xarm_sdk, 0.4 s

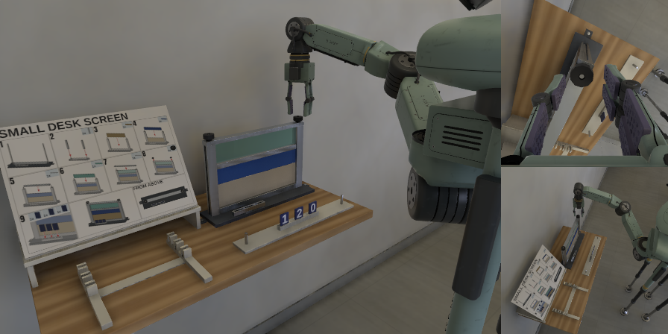R 793 -169 1086, 0 0 -100, -91 -41 0, 48. Base. Camera -51 633 1310, 77 -54 -34, -59 -81 -3
arm.set_servo_cartesian([793.0, -168.7, 1086.3, 179.8, 0.2, -66.0])
arm.set_gripper_position(337)
base.move(0.0, 0.0, 0.0)

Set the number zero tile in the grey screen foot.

arm.set_servo_cartesian([758.0, -156.4, 1095.4, 179.9, 0.1, -33.2])
arm.set_gripper_position(188)
base.move(0.0, 0.1, 0.0)
